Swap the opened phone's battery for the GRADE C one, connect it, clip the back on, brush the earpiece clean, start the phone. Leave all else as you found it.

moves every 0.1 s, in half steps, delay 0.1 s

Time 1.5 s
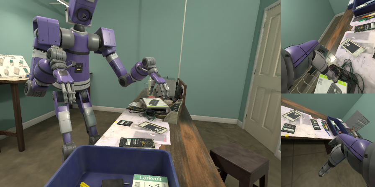C512 R417547421500600500568500426096t515488623i521606624m504606625r487607622e349546464 L528549472500600500432500574096t515512623i521394624m504394625r487393622e473536542

hold
L489490503500508500500
L472476506500520500500
L461466509500528500500
L458464512500532500500
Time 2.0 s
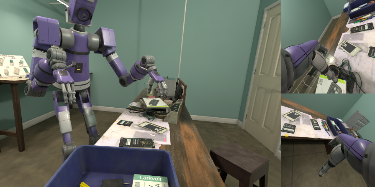C512 R417547421500600500568500426096t515488623i521606624m504606625r487607622e349546464 L524545473500600500440500580096t515512623i521394624m504394625r487393622e473535544

L459464510500532500500
L458464509501532501500
L469474506501524501500
L486488503
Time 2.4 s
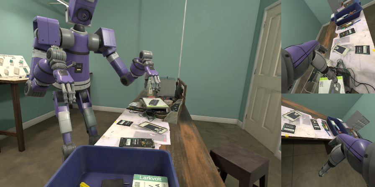C512 R417547421500600500568500426096t515488623i521606624m504606625r487607622e349546464 L515538475501600500460500591096t515512623i521394624m504394625r487393622e475534547

hold
hold
hold
B500499501
B501497504
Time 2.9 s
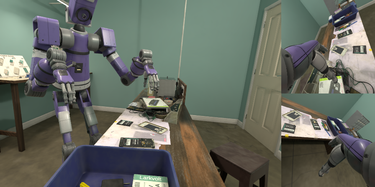C512 R417547421500600500568500426096t515488623i521606624m504606625r487607622e349546464 L514537475500600500462500592096t515512623i521394624m504394625r487393622e476533548

B501494508
B502491512
B502488516
L500500500 B503485520
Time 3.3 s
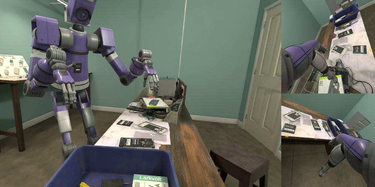C512 R418547419500600500570500428096t515488623i521606624m504606625r487607622e349546461 L514537476500600500459500591096t515512623i521394624m504394625r487393622e474533548

B504483524
B505480528
B505477531
B506474535
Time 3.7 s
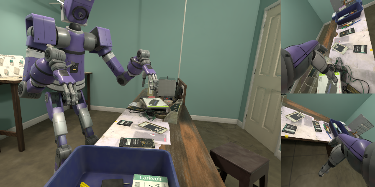C512 R421547416500600500575500433096t515488623i521606624m504606625r487607622e349546453 L512537479500600500453500588096t515512623i521394624m504394625r487393622e468533548

B507472538
B507470541
B507469543
B508467546
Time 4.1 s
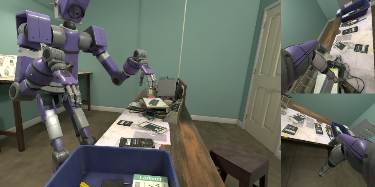C512 R426547410500600500582500442096t515488623i521606624m504606625r487607622e350546439 L509537484500600500443500582096t515512623i521394624m504394625r487393622e458533547

B509465549
B509464551
B509463551
B509462552
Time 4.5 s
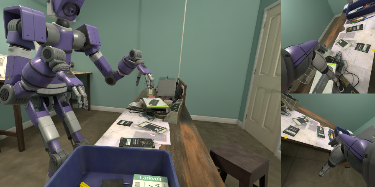C512 R433547404500600500589500455096t515488623i521606624m504606625r487607622e354546422 L505537489500600500431500573096t515512623i521394624m504394625r487393622e445533544

B510461554
B510461554
B510460555
B510460555
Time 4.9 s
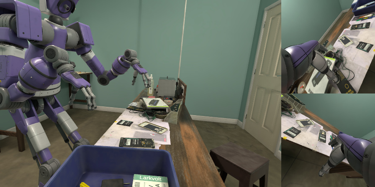C512 R443547399500600500595500470096t515488623i521606624m504606625r487607622e361546404 L499537494500600500421500561096t515512623i521394624m504394625r487393622e432533539

B510461554
B510461554
B510461554
B510462553
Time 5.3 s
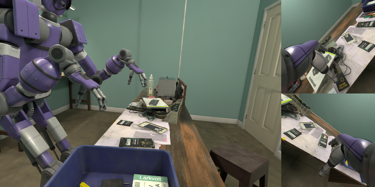C512 R453547395500600500599500486096t515488623i521606624m504606625r487607622e371546386 L493537498500600500412500547096t515512623i521394624m504394625r487393622e419533531

B509463551
B509464550
B508465549
B508467546
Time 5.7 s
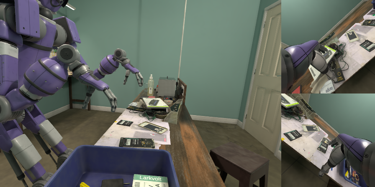C512 R462547393500600500600500501096t515488623i521606624m504606625r487607622e384546372 L487537501500600500406500533096t515512623i521394624m504394625r487393622e408533523

B507469543
B507471540
B506473537
B506475534
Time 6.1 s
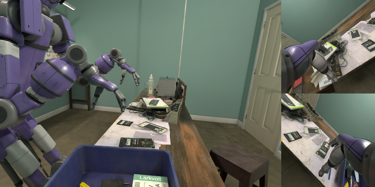C512 R471547392500600500599500514096t515488623i521606624m504606625r487607622e395546361 L481537503500600500402500521096t515512623i521394624m504394625r487393622e400533514

B505477531
B505480527
B504483524
B503486520
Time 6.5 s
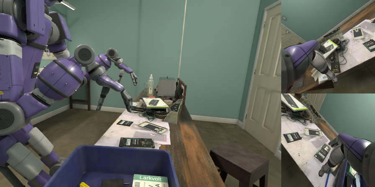C512 R477547392500600500597500523096t515488623i521606624m504606625r487607622e405546355 L477537503500600500401500512096t515512623i521394624m504394625r487393622e395533507

B502488516
B502491512
B501494508
B501497504
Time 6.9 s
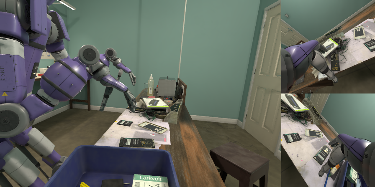C512 R479547392500600500596500527096t515488623i521606624m504606625r487607622e410546351 L475537504500600500400500508096t515512623i521394624m504394625r487393622e393533503

hold
hold
hold
hold
hold
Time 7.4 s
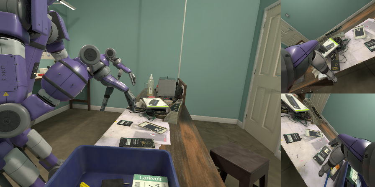C512 R480547393500600500596500527096t515488623i521606624m504606625r487607622e411546351 L475537504500600500400500507096t515512623i521394624m504394625r487393622e393533503

Ri499500500m500490500r500497501
Ri497500500m500466493r500476499
Ri495500500m501445471r501442481
Ri495500500m502450457r502439455
Rm502472461r503460449
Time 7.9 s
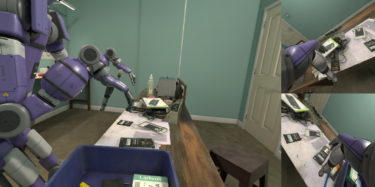C512 R480547393500600500596500527086t515488623i518605624m505572617r487579620e411546351 L475537504500600500400500507096t515512623i521394624m504394625r487393622e393533503

Rm501491479
Rm501498492r501499484
Rm500499494r500501494
hold
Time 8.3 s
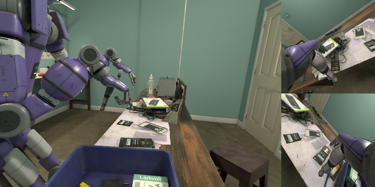C512 R480547393500600500596500527072t515488623i515605624m506544579r490539569e411546351 L475537504500600500400500507096t515512623i521394624m504394625r487393622e393533503

Rm500500497
R503502499500496500500t500503501i500491502
R511508497500484500500t500509502i500486502
R520516496500472500500t500511501i500484497
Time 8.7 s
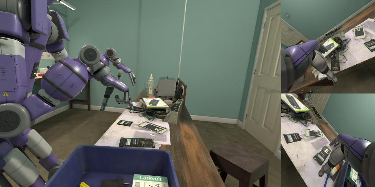C512 R480547393500600500596500528071t515488623i515604624m506543574r490540566e411546351 L475537504500600500400500507096t515512623i521394624m504394625r487393622e393533503

R525520495500466500500t500512500i500488493
R525520495500464500500t500509498i500489486
R525518495502464501500t500509493i501489486
R525518495502464501500t500512485i501490489
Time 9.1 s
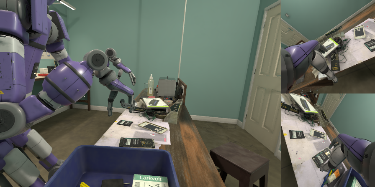C512 R485551392500600499587501550047t515502624i515584618m506543574r490540566e414544344 L475537504500600500400500507096t515512623i521394624m504394625r487393622e393533503

R525520493501466498500t500511484i501490495
R525520493501466498500t501510488i501491499
R525518495500466500500t501511495i500495500
R525518495500466500500t501511498i500495500
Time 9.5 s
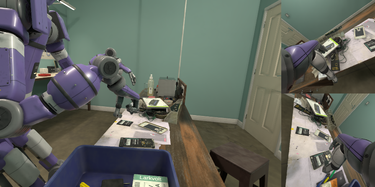C512 R490555390500600500571500571026t516516608i517571608m506543574r490540566e419541338 L475537504500600500400500507096t515512623i521394624m504394625r487393622e393533503

R525520495502464501500t500506500i500499500
R525520495502464501500t500503498i501493497m500500498r500500498
R525520495500466500500t500496500i500498500m499500500r500500499
R525520495500466500500t501501500m500500501r500499500
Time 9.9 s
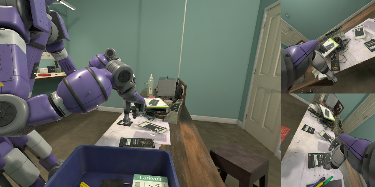C512 R495559389500600500550500587015t517525606i517566607m506543574r490540566e426537334 L475537504500600500400500507096t515512623i521394624m504394625r487393622e393533503

R525518495500466500500t501503501m500500501r500500501
R525520493501464498500
R525526493500464500500t500504499i501496499
R527534494500466500500t501510496i502489495m500500497r500500497
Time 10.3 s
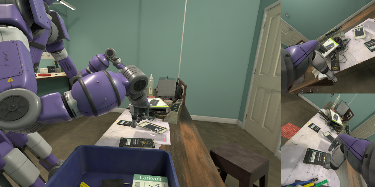C512 R501564388500600500525500597012t517527607i517565608m506543574r490540566e434534333 L475537504500600500400500507096t515512623i521394624m504394625r487393622e393533503

R531552495500466500500t500501500i500501500m500501500r500500501
R531564495500468500500i499504501m500500501r500500501
R520544496500480500500
hold
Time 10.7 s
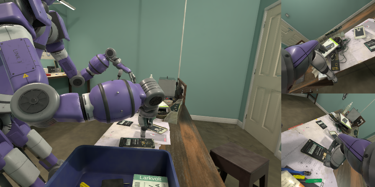C512 R507574387499600500500500600007t518531606i518563607m506544573r490540566e443531337 L475537504500600501400500507096t515512623i521394624m504394625r487393622e393533503

hold
R498500499
R501504498
R500518500
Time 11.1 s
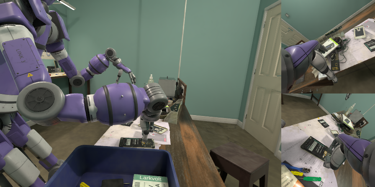C512 R508576387500600500497500600010t517529606i518565607m506543574r490540566e444530338 L475537504500600500400500507096t515512623i521394624m504394625r487393622e393533503

R497530501
R496532501
R497526501
R500520500
